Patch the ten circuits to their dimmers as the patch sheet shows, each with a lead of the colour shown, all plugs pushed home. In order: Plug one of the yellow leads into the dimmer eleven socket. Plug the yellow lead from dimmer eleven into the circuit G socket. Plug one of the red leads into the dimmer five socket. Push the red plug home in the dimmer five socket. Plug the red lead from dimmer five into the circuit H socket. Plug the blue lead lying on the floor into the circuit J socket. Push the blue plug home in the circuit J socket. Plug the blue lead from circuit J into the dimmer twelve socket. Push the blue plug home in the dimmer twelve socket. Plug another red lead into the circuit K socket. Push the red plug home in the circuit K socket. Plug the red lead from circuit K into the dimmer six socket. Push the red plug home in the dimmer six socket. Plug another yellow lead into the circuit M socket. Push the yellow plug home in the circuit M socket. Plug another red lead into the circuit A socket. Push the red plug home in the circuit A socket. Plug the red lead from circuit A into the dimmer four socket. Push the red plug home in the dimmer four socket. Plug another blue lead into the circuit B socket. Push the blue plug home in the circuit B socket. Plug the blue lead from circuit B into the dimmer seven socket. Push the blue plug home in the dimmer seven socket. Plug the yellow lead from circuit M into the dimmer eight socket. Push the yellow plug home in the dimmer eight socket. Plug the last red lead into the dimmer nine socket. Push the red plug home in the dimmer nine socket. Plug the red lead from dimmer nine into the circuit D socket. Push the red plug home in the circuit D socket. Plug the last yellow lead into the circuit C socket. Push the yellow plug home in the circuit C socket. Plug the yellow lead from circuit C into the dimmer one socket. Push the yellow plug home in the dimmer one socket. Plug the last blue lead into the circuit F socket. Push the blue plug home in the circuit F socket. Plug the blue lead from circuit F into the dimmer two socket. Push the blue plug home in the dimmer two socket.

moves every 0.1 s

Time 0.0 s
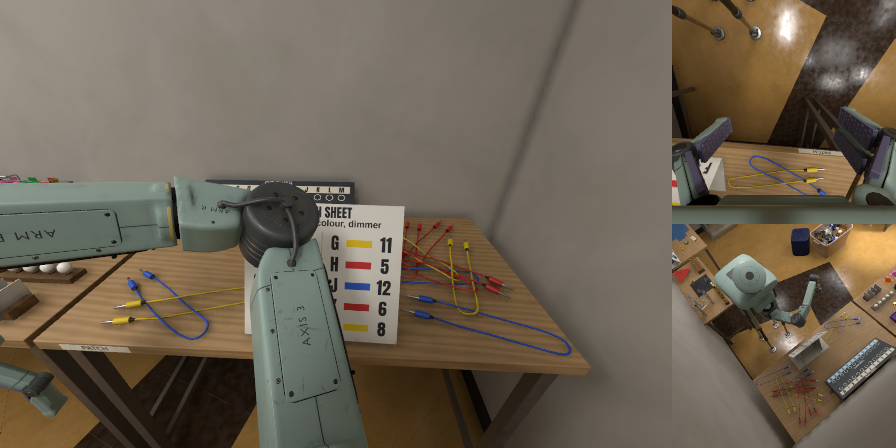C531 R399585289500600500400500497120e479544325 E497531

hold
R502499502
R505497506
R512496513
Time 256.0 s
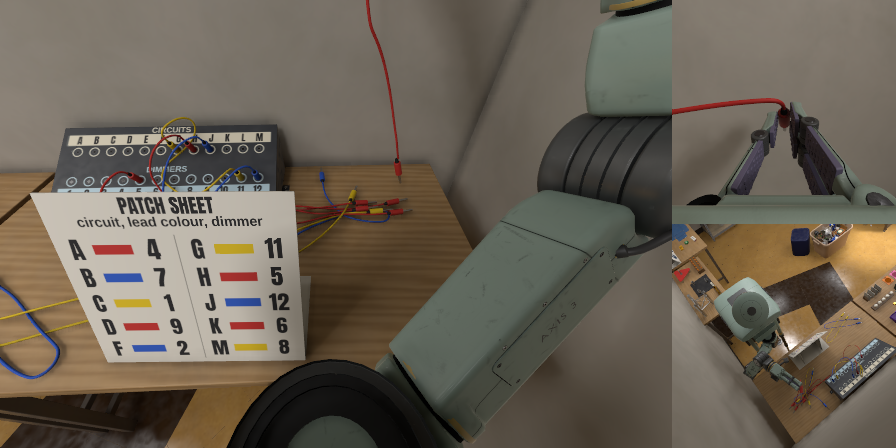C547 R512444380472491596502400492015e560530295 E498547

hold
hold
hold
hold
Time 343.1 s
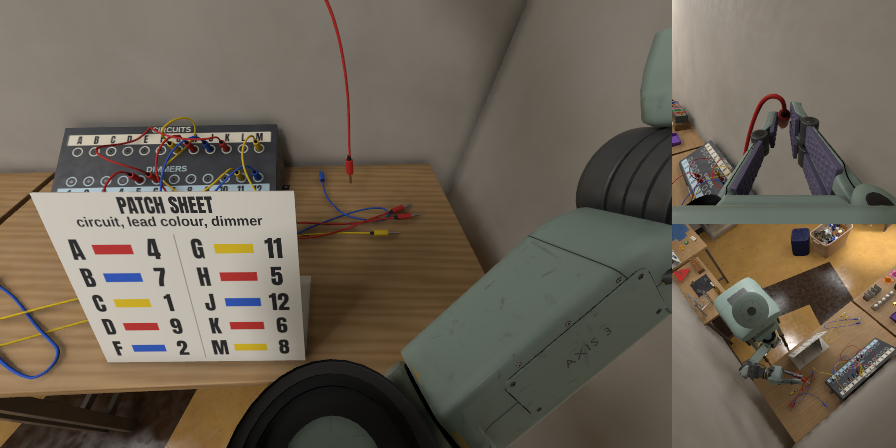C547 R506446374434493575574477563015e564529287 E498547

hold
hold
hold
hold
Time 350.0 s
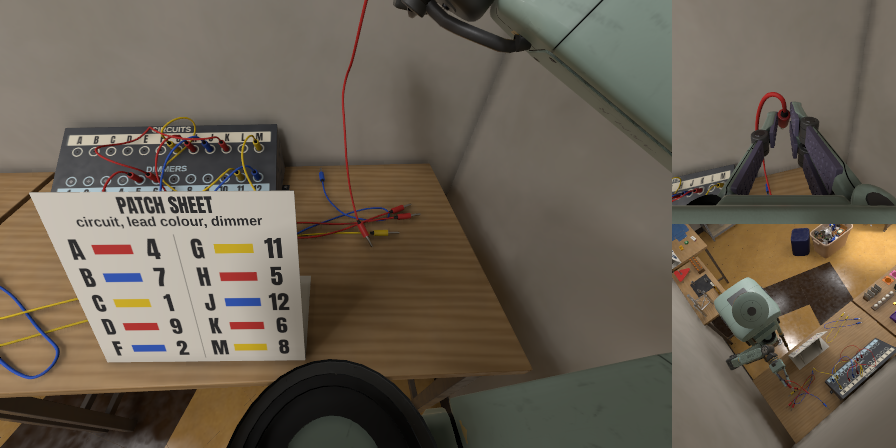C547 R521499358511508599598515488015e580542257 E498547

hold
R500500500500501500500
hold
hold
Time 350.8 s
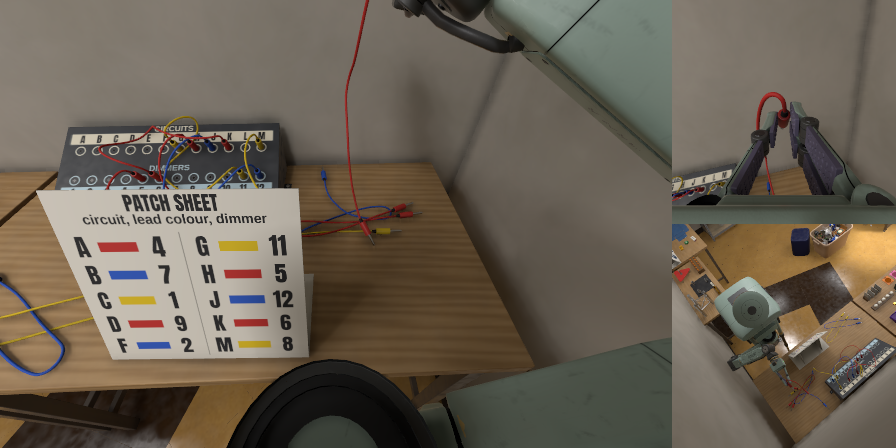C547 R521499358511508599598516487015e580542258 E498547

B483528501
R498499499 B480533501
B478535501
B478534501
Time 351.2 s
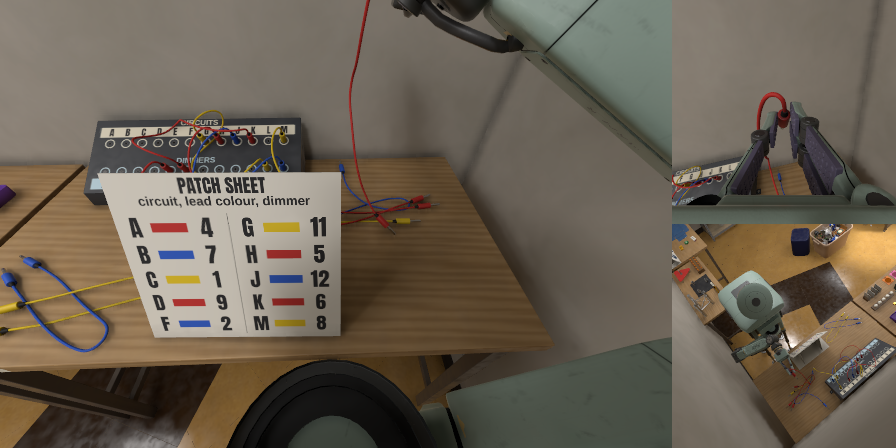C547 R521499358512508599598516487015e582542260 E498547

B480530500
B484525500
B489518500
B495509501
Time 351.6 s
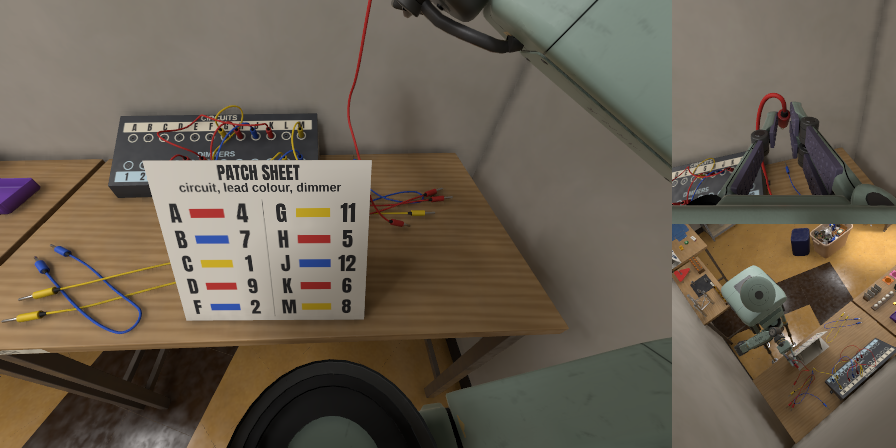C547 R521499358512508599598515487015e581542259 E498547

B499503500
B500502500
B500505500
B500508500
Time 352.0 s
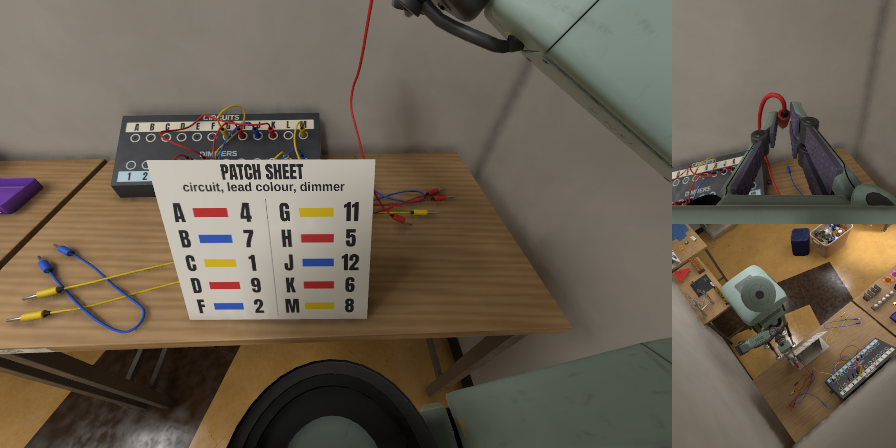C547 R521499358511508599598516487015e581542259 E498547

B500512500
B500515500
B500517500
B500519500
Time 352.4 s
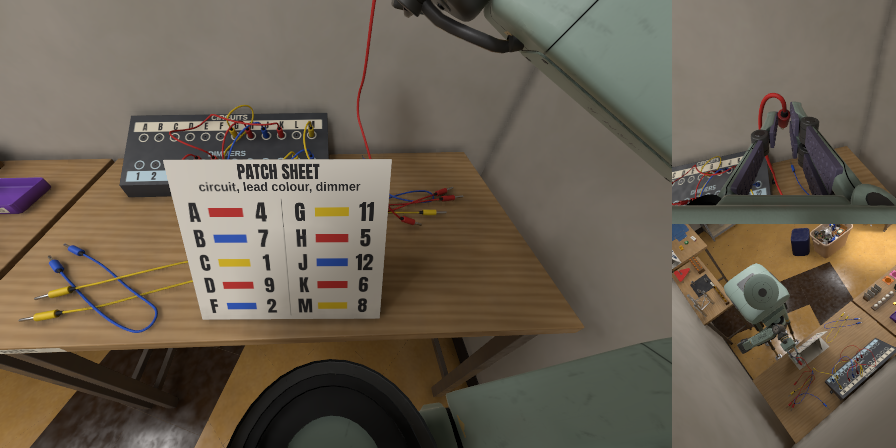C547 R521499358512508599598516487015e581542259 E498547

B500522500
B499524500
B499527500
B500529500
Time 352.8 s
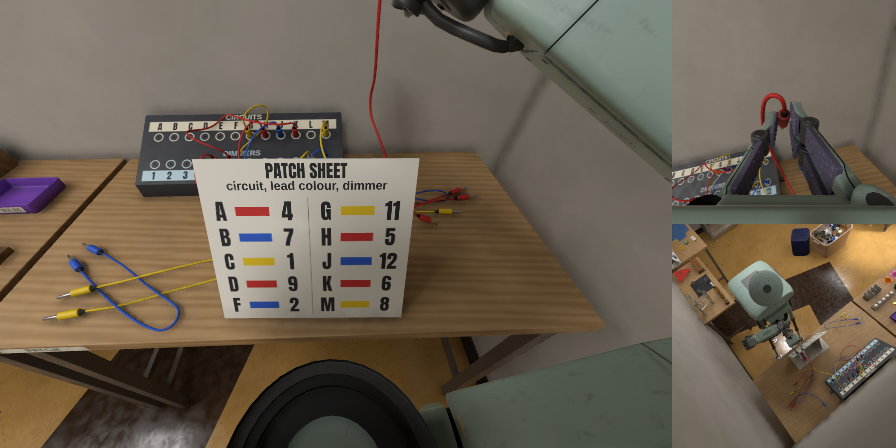C547 R521499358512508599598516487015e582542259 E498547

B500530500
B500532500
B500535500
B500536500
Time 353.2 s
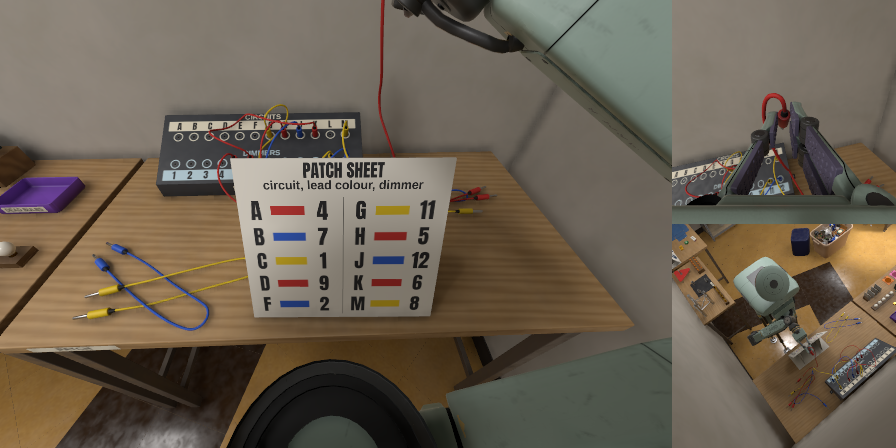C547 R521499358512508599598516487015e580542259 E498547

B499538500
B499539500
B500541500
B500542501
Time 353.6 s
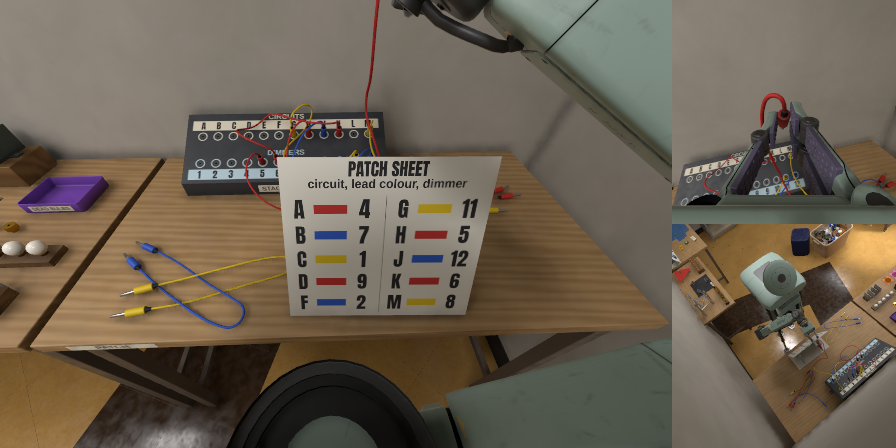C547 R521499358512508599598516487015e580542259 E498547

B500543501
B500544500
B500544500
B499544500
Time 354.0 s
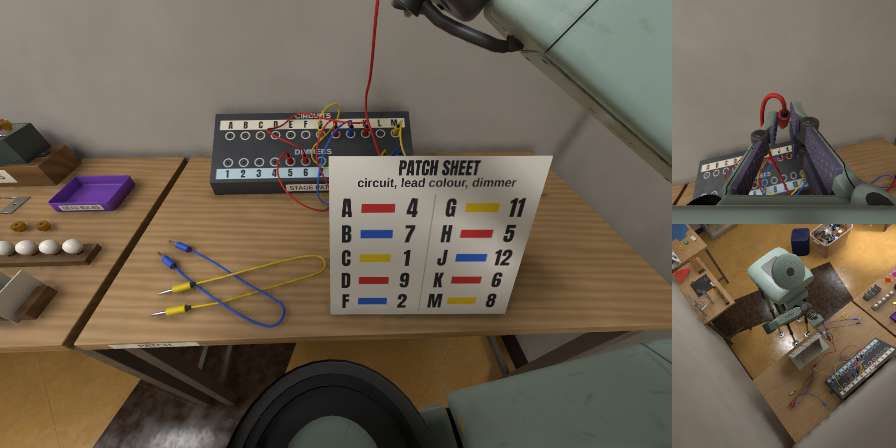C547 R521499358512508599598516487015e580542258 E498547

B499545500
B500545500
B500544500
B500545500
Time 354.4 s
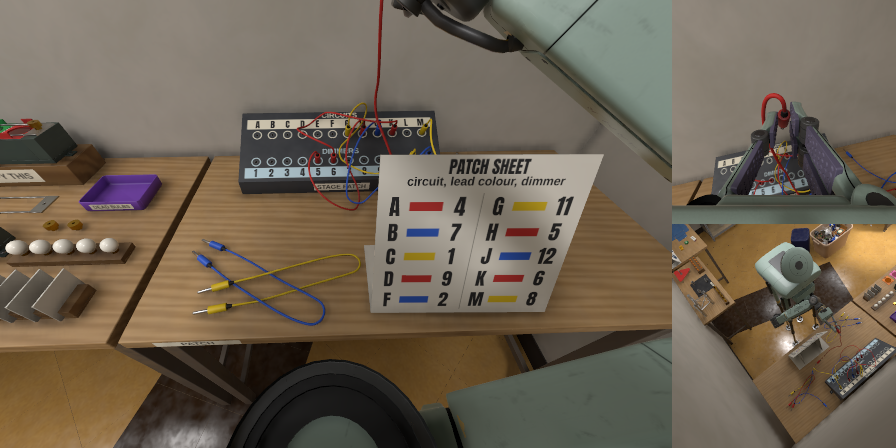C547 R521499358512508599598516487015e583542258 E498547

B499545500
B499545500
B500542500
B500542500
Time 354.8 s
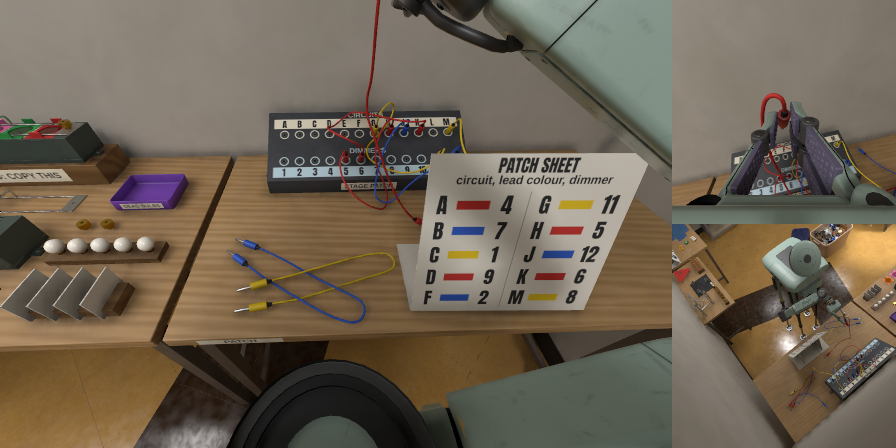C547 R521499358512508599598516487015e580542259 E498547

B500540500
B500540500
B500539500
B499538500
